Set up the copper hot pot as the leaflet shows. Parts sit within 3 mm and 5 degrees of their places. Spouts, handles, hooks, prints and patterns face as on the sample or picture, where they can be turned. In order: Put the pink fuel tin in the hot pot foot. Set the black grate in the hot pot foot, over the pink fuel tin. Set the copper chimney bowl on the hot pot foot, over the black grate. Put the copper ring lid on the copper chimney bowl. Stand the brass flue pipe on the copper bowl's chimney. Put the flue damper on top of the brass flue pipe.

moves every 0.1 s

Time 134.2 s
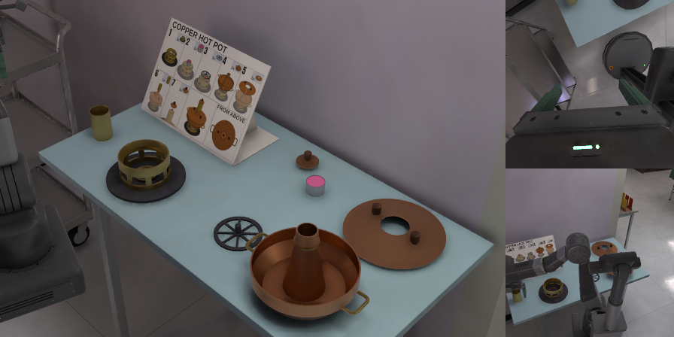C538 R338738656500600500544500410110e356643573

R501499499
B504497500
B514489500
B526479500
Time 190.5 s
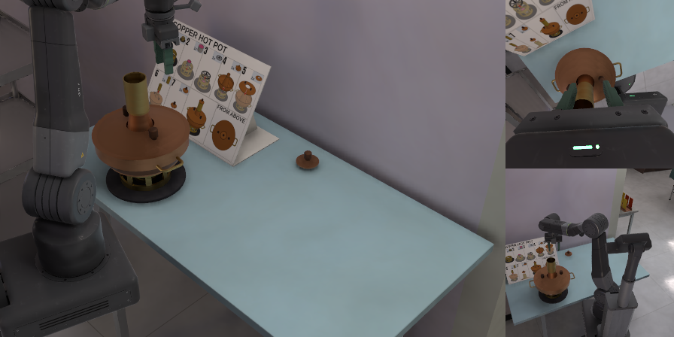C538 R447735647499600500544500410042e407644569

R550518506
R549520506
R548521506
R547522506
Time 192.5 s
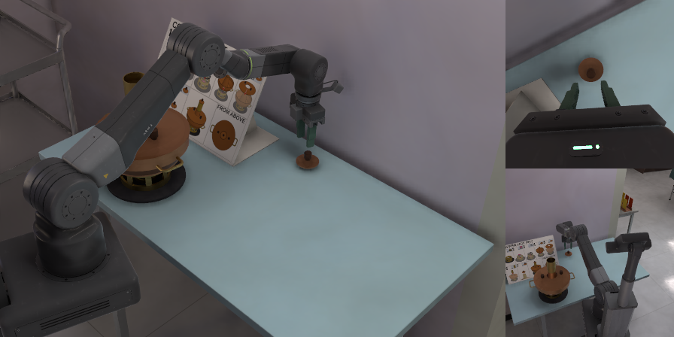C538 R537802660499600500544500410042e467702612

R509517500
R504507500
R501502499
hold
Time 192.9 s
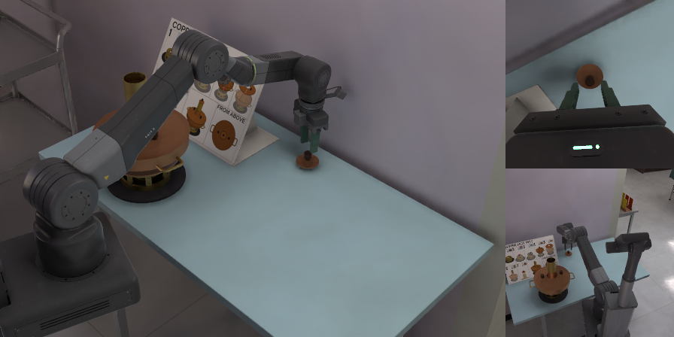C538 R539805660499600500544500410042e469707613

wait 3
R499498499
hold
hold
R499499499
hold
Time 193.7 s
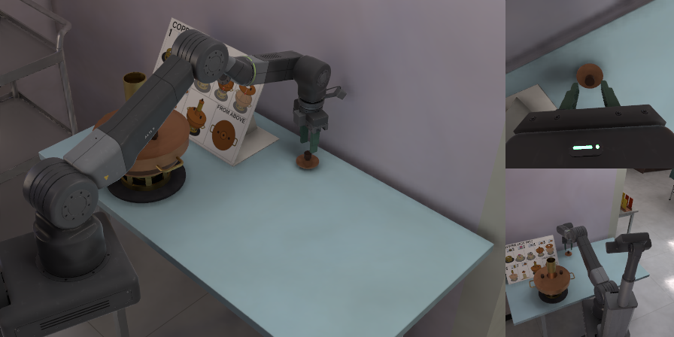C538 R539805660499600500544500410042e469707612

hold
R499504499500500499500
R499509499
R499516499
R500519499
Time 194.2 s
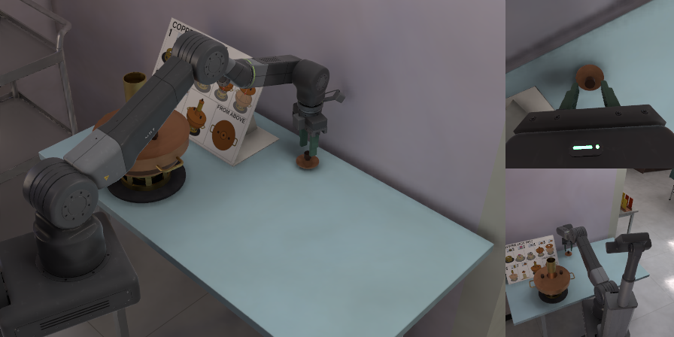C538 R538809660500600500544500410042e469709613

R500516499
R499510499
R499504499
hold
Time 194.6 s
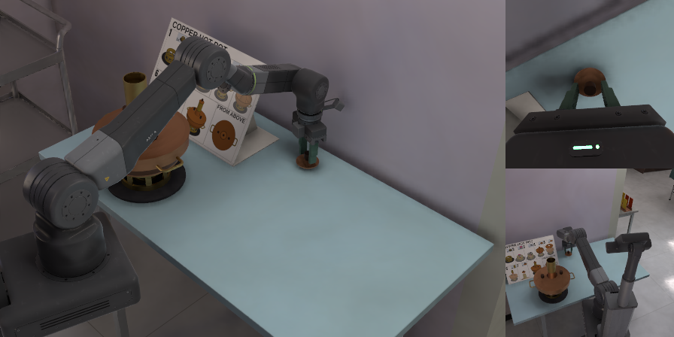C538 R538815660500600500544500410042e470712614

R500499499500500500460
R500499499500500500460
R499499499500500500460
hold
hold
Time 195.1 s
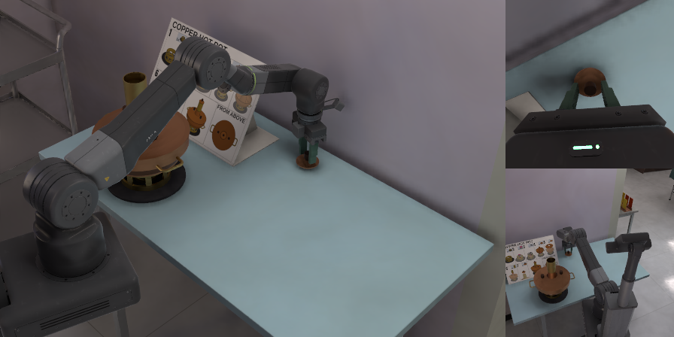C538 R538815660500600500544500410042e470712614

hold
hold
R500499499501500500479
R500497499
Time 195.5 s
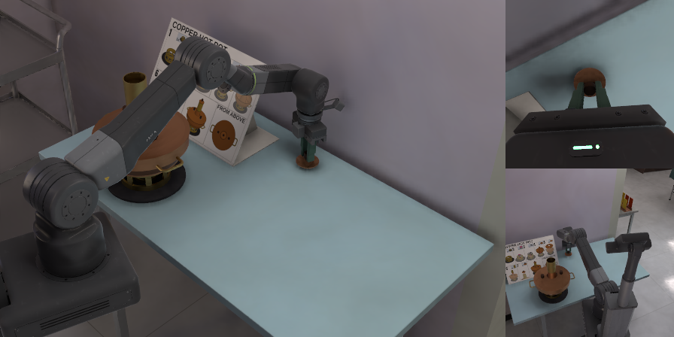C538 R539815660500600500544500410020e470712614

R500492499
R498484499
R492472497
R485461496
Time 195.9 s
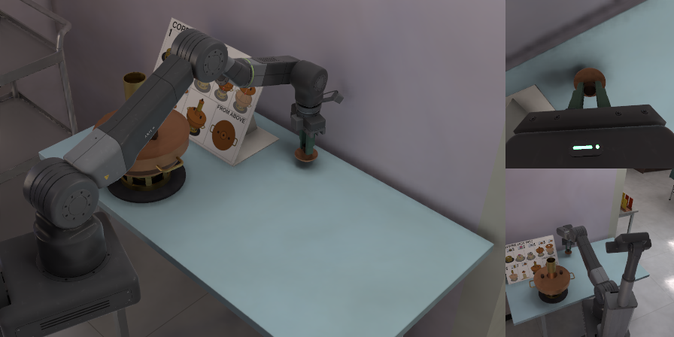C538 R537806659500600501544500410020e469707613

R478455496
R474454495
R471455494499500500500
R469456494
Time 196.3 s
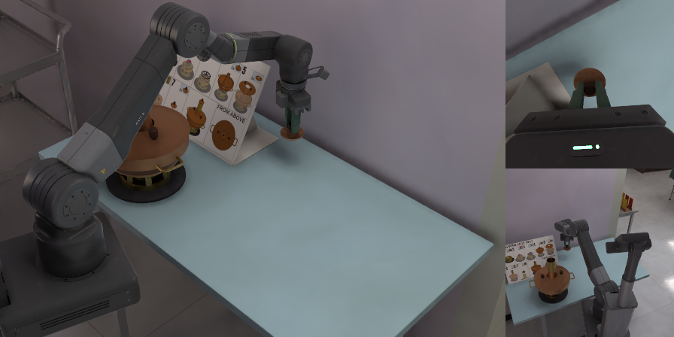C538 R525787658501600500544500410020e459689608

R467458494
R467459494
R465460494
R464460493
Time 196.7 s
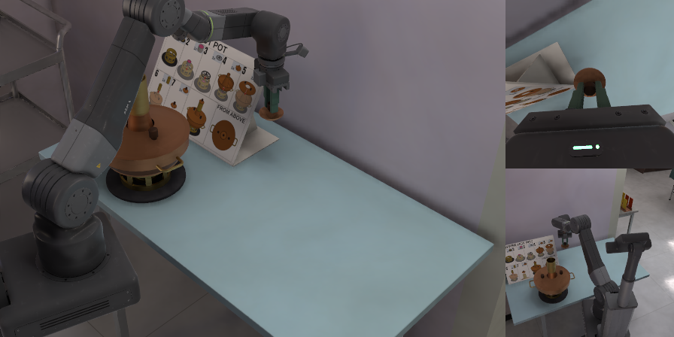C538 R510769656501600500544500410020e447673602

R463461493
R463462493
R462464493
R461465493
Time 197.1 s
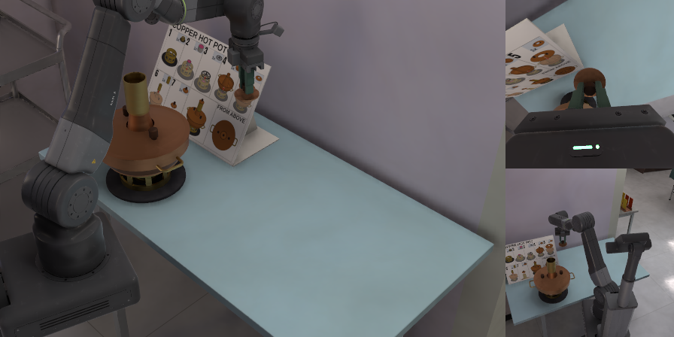C538 R494753654501600500544500410020e434660594

R459466493
R458467492
R457469492
R456471492
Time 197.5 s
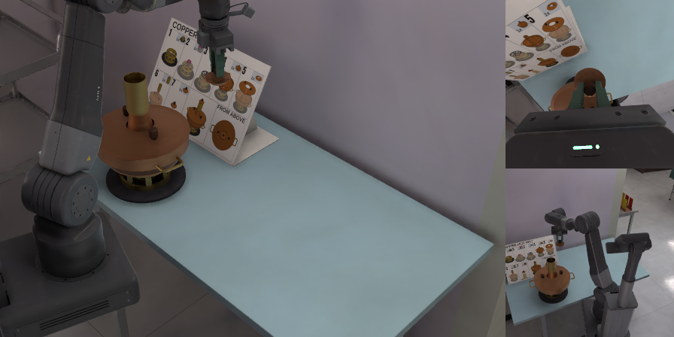C538 R475740651501600500544500410020e422651584

R455473492
R454475492
R452479491
R451483491
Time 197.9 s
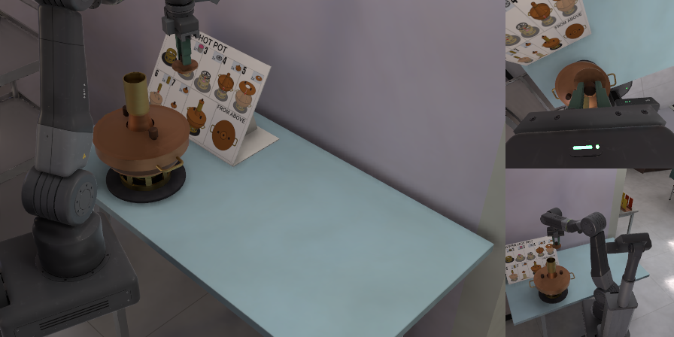C538 R455730648501600500544499410020e411645573

R449488491
R449493491
R452500491
R457505492
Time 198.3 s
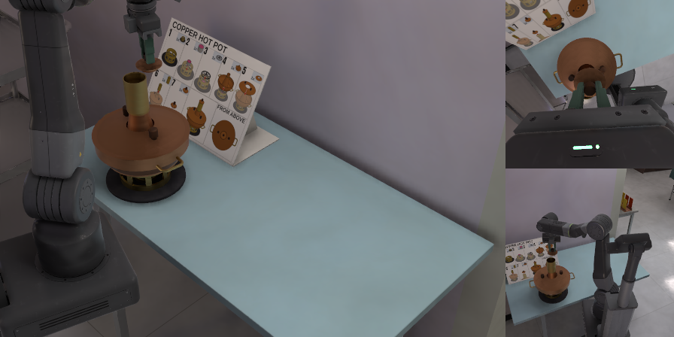C538 R433728645501600500544499410020e403642563

R468506495
R481505497
R492503498
hold
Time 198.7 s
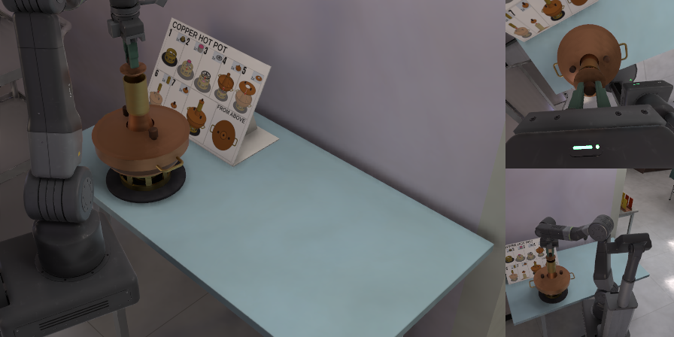C538 R425730644500600500544500410020e401641560

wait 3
R501500499
hold
R501500499
hold
hold
R501503498
R500507498500500501500
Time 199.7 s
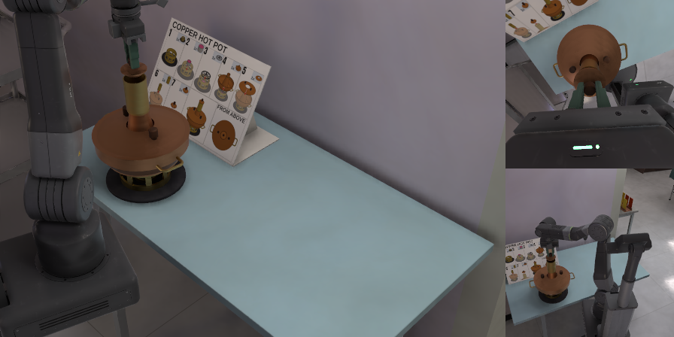C538 R426731644500600500544500410020e401641561

R500509499
R500510500
R500509499
R500506499
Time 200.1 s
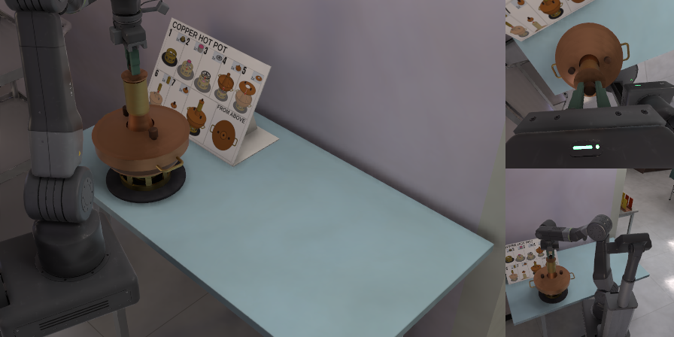C538 R426735644499600499544500410020e401642562

R501504499
R501502499500500500515
hold
R500500499
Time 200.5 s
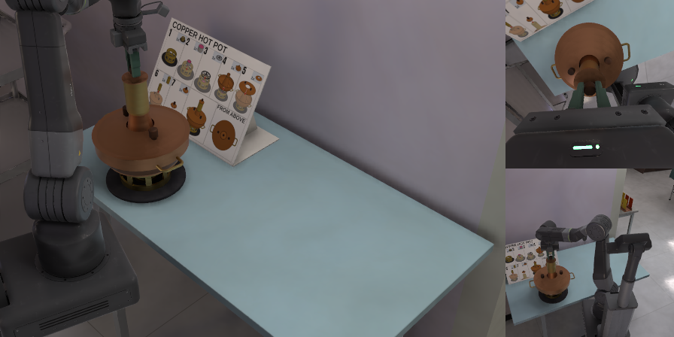C538 R426737644500600500544500410020e401642563

hold
hold
hold
R500492499
R500483498
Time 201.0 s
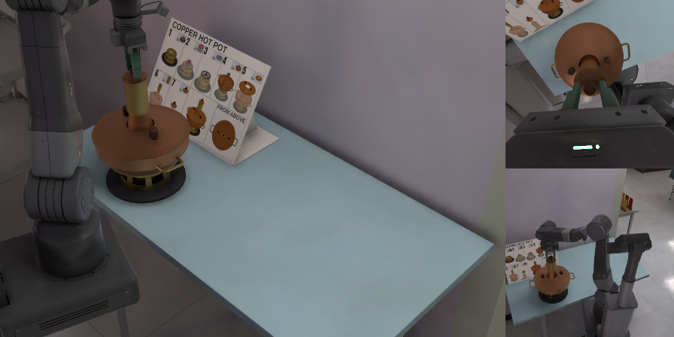C538 R426736644500600499544500410035e401642563

R500469495
R498459490501500500524
R495462476
R492472465
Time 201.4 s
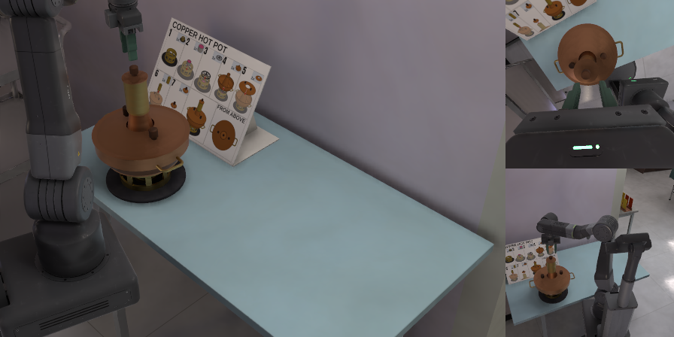C538 R425721640500600500544501410035e400640553

R493484468
R495492478
R498497489
hold
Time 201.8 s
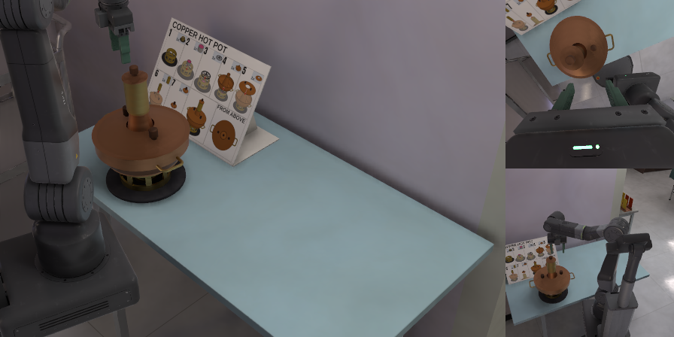C538 R422716629500600501544501410059e399640541

hold
hold
hold
hold
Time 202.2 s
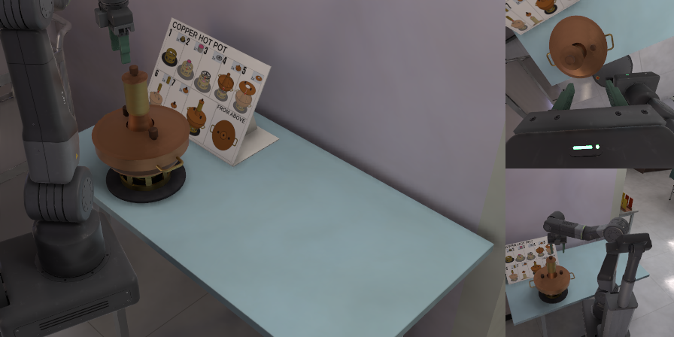C538 R422716629500600500544500410059e399640542

hold
hold
hold
hold
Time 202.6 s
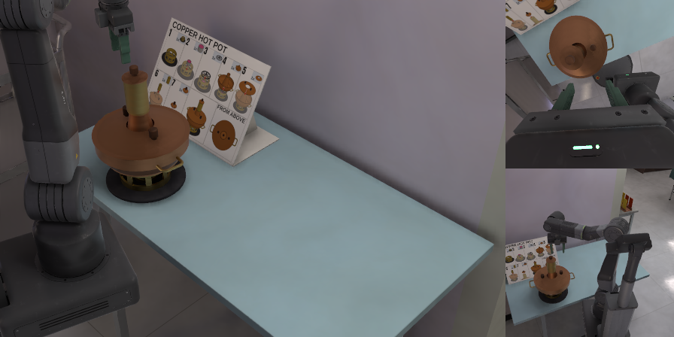C538 R422716630500600500544500410059e399640542

hold
hold
hold
hold
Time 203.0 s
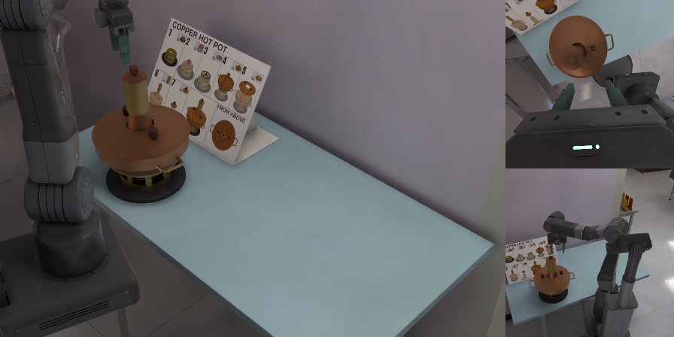C538 R422716630500600500544500410059e399640542

done
